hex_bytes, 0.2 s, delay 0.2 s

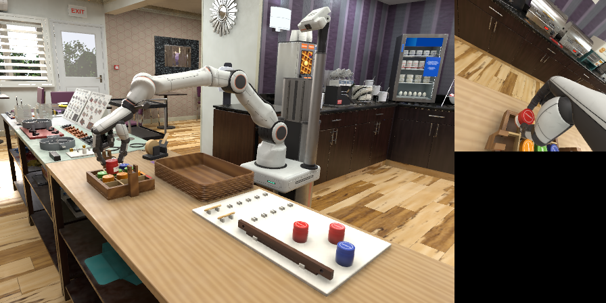R -412 327 1084, 2 100 1, -90 2 -44, 21, tips 21 37 176, 22 95 178, 9 64 88, -14 60 80, -31 59 73. Base. Camera 1248, 1 25 97, 100 -3 0

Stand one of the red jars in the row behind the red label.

7FD804831800800800F4A800800800800800800800800800800800800800800800800800800
